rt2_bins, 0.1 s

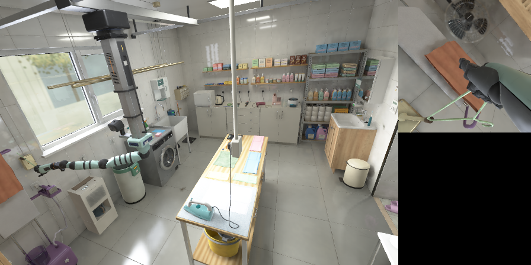R 769 508 1281, 99 -9 11, 11 98 -15, 0, tips 62 96 79, 23 54 69, 5 53 75, -12 52 75, -29 49 70. Base. Camera -1203 1159 2083, 41 -82 -41, -91 -40 -11

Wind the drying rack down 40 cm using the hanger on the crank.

0 128 129 125 129 127 129 255 129 128 129 128 128 128 128 128 128 128 128 128 128 128 128 128 128 128
